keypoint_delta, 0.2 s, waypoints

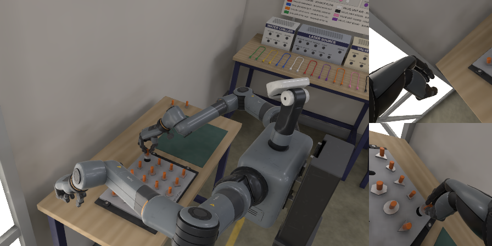R -65 970 1130, 0 100 1, -100 0 9, 4, tips 17 35 123, 24 55 124, 6 56 124, -13 42 57. L -271 856 723, 0 100 0, 83 0 -56, 23, tips 17 -27 124, 25 -66 125, 6 -66 124, -13 -40 66. Base. Camera 1043, 6 58 81, 99 -10 0

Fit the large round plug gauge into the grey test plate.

R501505501495500500504500499t501508497i500495498m500495498r500499500 L501500500t500500500i500500501m500500500r500500500 B500500500
